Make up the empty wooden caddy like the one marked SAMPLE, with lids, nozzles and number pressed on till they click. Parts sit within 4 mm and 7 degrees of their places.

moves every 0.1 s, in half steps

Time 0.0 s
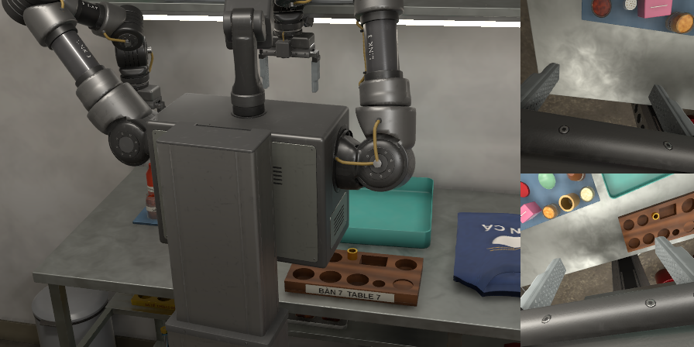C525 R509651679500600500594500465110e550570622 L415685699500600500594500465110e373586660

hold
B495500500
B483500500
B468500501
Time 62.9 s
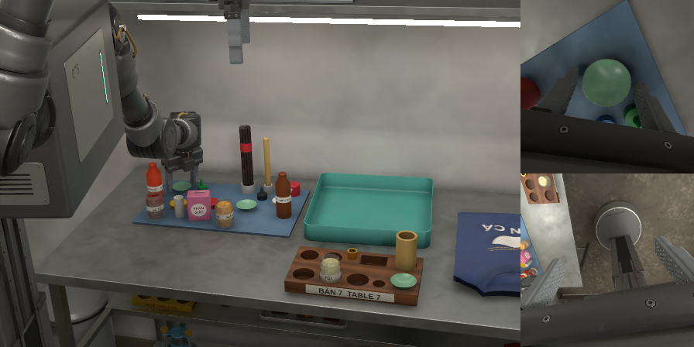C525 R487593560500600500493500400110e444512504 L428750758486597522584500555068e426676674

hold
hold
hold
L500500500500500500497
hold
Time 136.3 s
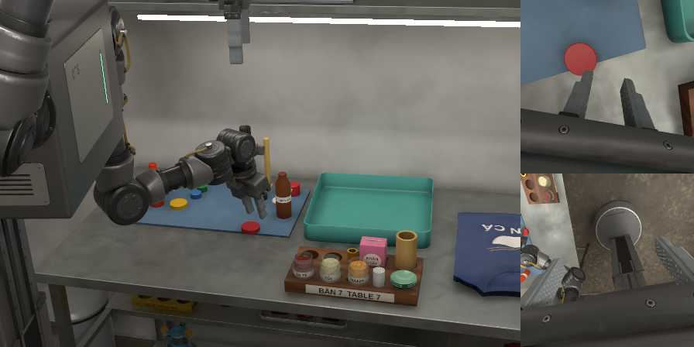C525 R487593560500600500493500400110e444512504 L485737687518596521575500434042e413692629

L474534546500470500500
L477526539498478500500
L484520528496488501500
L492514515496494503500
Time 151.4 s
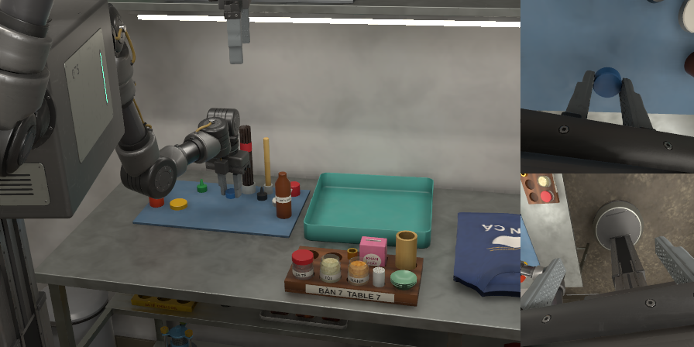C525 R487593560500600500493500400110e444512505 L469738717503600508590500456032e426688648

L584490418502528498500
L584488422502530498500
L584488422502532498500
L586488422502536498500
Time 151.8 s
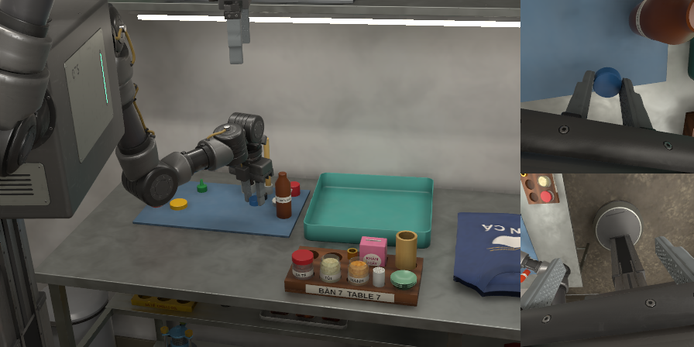C525 R487593560500600500493500400110e444512505 L486736701506599508579500438032e428689643

L584488422502536498500
L584488422500536498500
L584488420500536498500
L584488418500536498500
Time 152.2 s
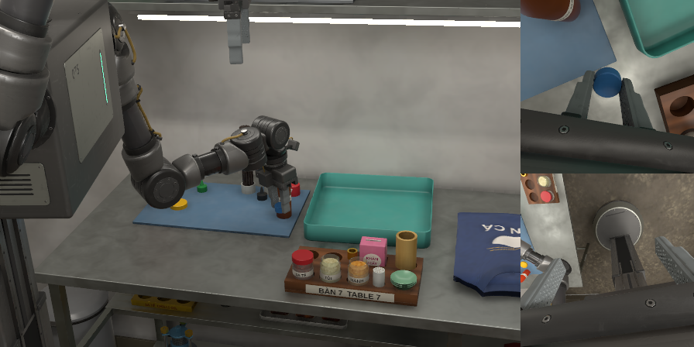C525 R487593560500600500493500400110e444512505 L503733685509599507561500421032e433688640

L579488416500536498500
L579488416500536498500
L579488414500534500500
L577488413500532500500
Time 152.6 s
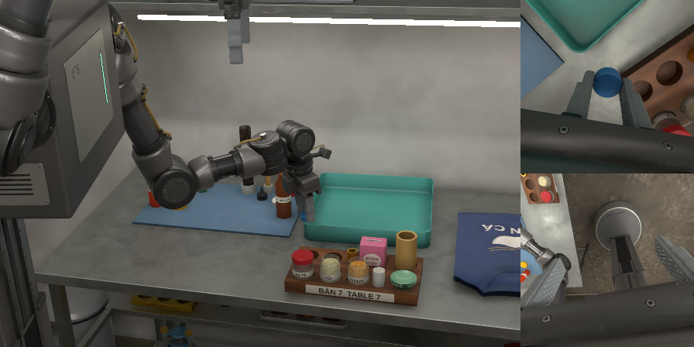C525 R487593560500600500493500400110e444512505 L518731668511599505540500408032e441687636

L575488411498532500500
L572488409498530500500
L570490408498526502500
L568490408498524502500
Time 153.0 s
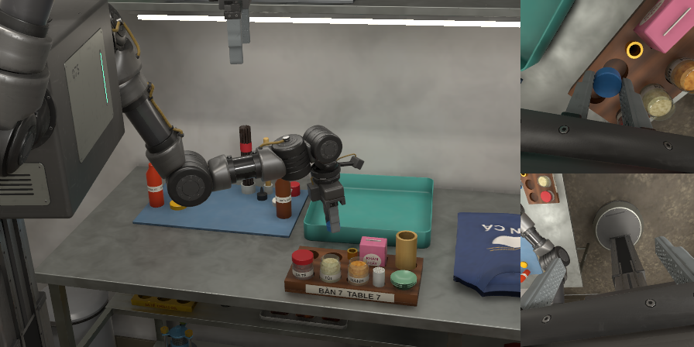C525 R487593560500600500493500400110e444512505 L533729650511599503521500402032e452683632

L566492406498522502500
L564494406498520502500
L562498407499518504500
L556502411499516506500
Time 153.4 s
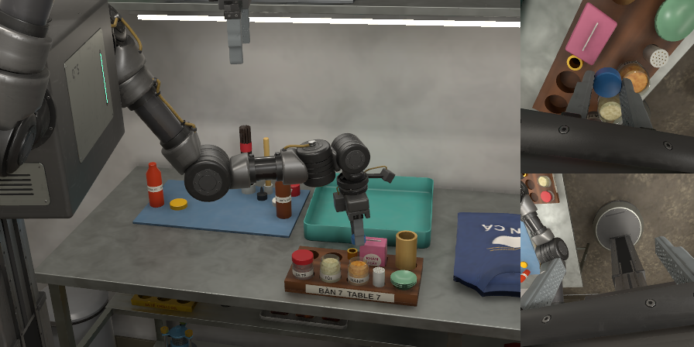C525 R487593560500600500493500400110e444512505 L546728632508600500507500400032e464677625

L548508423499514508500
L538514438501512508500
L523520461501508508500
L511524476499504506500
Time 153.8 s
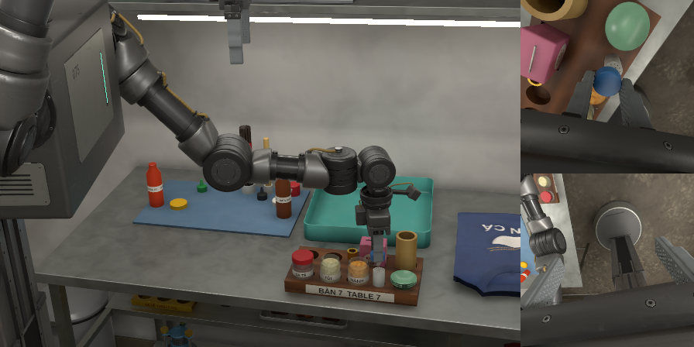C525 R487593560500600500493500400110e444512505 L553731619502600501498501400032e475669620

L503518492499502504500
hold
hold
hold
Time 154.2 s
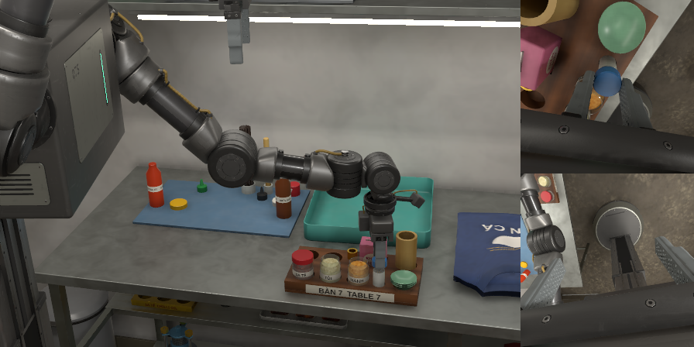C525 R487593560500600500493500400110e444512505 L554733618500600500497500400032e477667619

L500504500
L500510500
L502514500
L502514500
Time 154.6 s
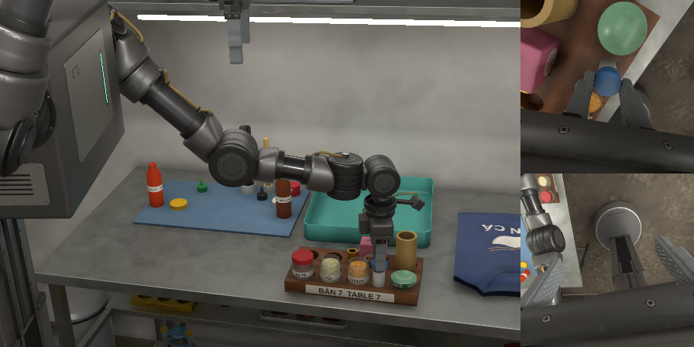C525 R487593560500600500493500400110e444512504 L554735618500600500497500400032e477666619

L502514500
L500516500
L500516500
L498520498
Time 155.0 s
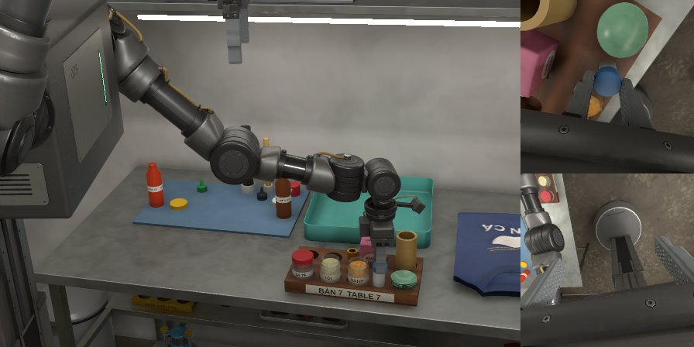C525 R486593560500600500493500400110e444512504 L554737618500600500497500400032e478665619

L498528500
L498534500
L496538503
L496536503
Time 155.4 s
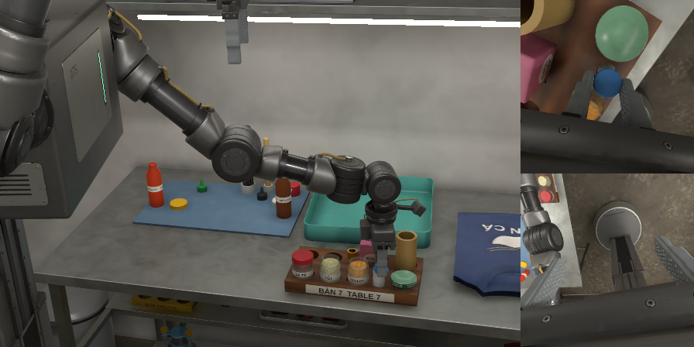C525 R486593560500600500493500400110e444512504 L555739618501600500497500400032e480664619

L494536501
L492538501
hold
hold
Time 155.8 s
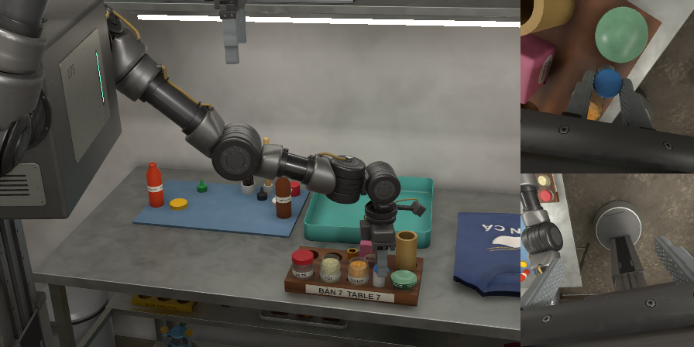C525 R485593560500600500493500400110e444512504 L555739618502600500497500400032e480663619

L492532501
L490524501
L490510501
L490494501
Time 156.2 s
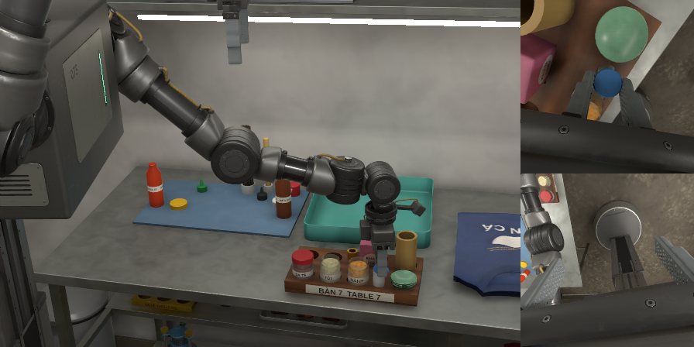C525 R487593560500600500493500400110e444513504 L555739618502600500497500400032e479665619

L492482501
L494470501
L494470499
L494480499
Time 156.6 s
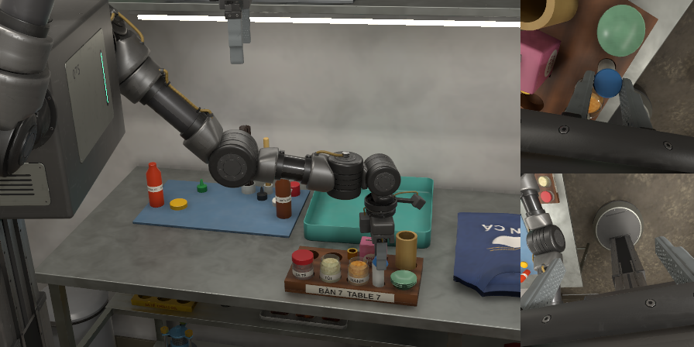C525 R487593560500600500493500400110e444513504 L554734618501600500497500400032e477667619

L496492501
hold
hold
hold
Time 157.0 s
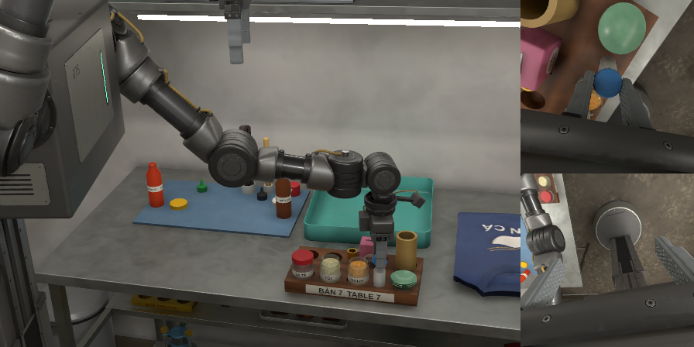C525 R487593560500600500493500400110e444512504 L554733618500600500497500400032e477667619

hold
L502502498500500486500
L504504497500500474500
L504508497499500466500
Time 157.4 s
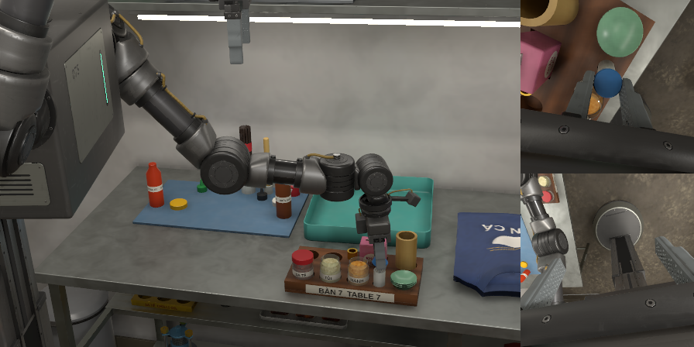C525 R487593560500600500493500400110e444512505 L555734618511599500497500400032e473671619

L506506499499500464500
L504508499499500464500
L504506499499500466500
L502502500499500478500
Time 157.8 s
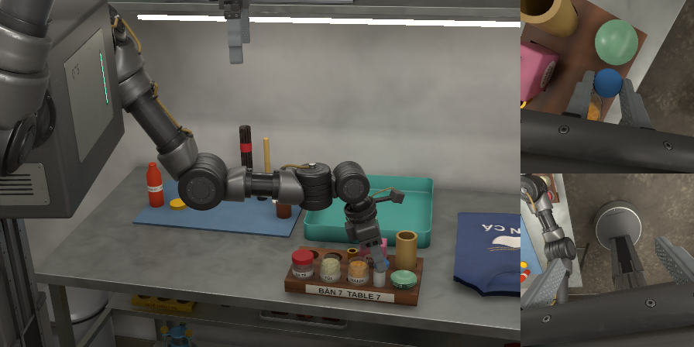C525 R487593560500600500493500400110e444512504 L555735617534594499498500400032e460679618

L502500500
hold
hold
hold
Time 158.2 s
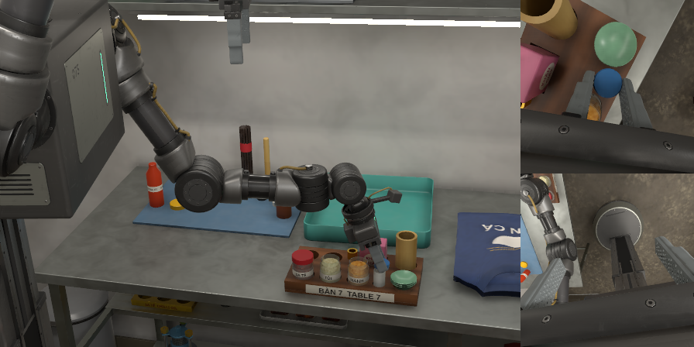C525 R487593560500600500493500400110e444512504 L556735617535593499498500400032e459680618

L500506502
L498510502
L498512502e501500494
L498512500e499500492
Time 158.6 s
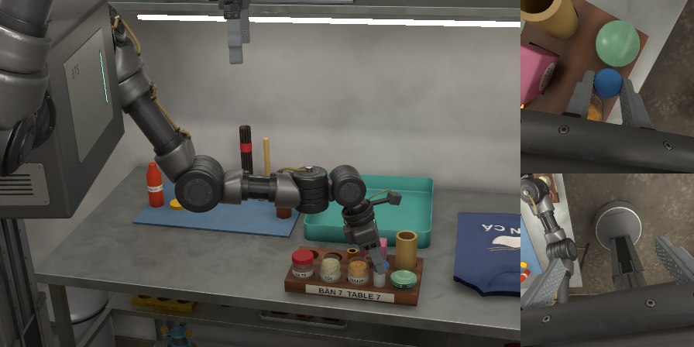C525 R487593560500600500493500400110e444512504 L556737618535594499497500400032e459680618

hold
L498504500502500500500
L496502501502500498500
L496502501499500496500
